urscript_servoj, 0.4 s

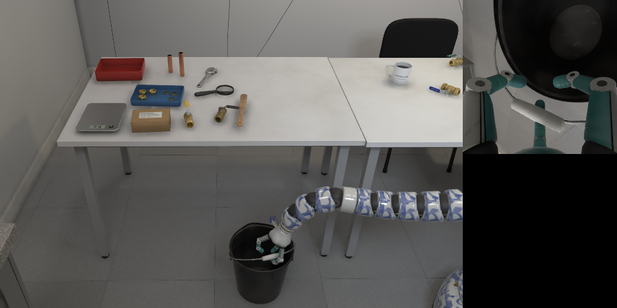R joints -29 19 22 8 -149 24 2, 978 -205 303, 41 8 -91, -90 19 -39, 47, tips 0 -32 133, 27 16 132, -27 16 133. Torso joints 86. Camera 1157 1037 1709, -2 -81 -58, -100 2 1
servoj([-0.5066, 0.3271, 0.3853, 0.1391, -2.5975, 0.4189, 0.0266])
rq_move(171)
set_thumb([0.000, -0.032, 0.133])
set_index([0.027, 0.016, 0.132])
set_middle([-0.027, 0.016, 0.133])
set_torso([0.086])

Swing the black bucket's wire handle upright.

servoj([-0.5167, 0.3280, 0.3966, 0.1405, -2.5960, 0.4203, 0.0487])
rq_move(187)
set_thumb([0.000, -0.028, 0.133])
set_index([0.023, 0.014, 0.132])
set_middle([-0.022, 0.013, 0.133])
